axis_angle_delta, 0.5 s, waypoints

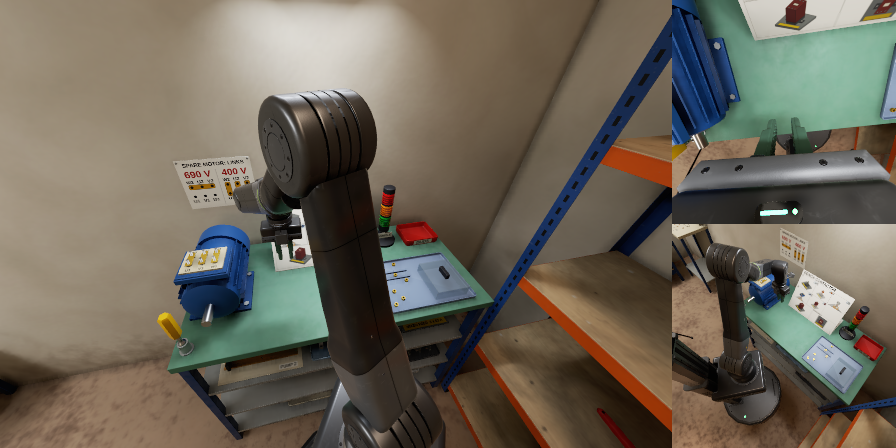R 354 383 229, 0 0 -100, 54 -84 0, 21. Base. Camera -88 35 739, 75 31 -59, 38 -93 0

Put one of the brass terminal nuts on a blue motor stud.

position: 7.5 -17.8 -6.4; rotation: -0.04 -0.05 -1.00 6.8
base: 0.0 0.0 0.0
